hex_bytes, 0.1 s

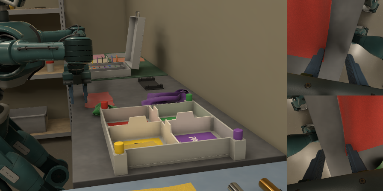R -280 368 1370, 0 100 2, 98 0 19, 44. L -320 367 1560, -1 100 0, -98 -1 -19, 44. Base. Camera 401, -1 25 97, 100 4 0

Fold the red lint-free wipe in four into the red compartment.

80180E7968008008009AA7F77F97CB8008008009A0800800800
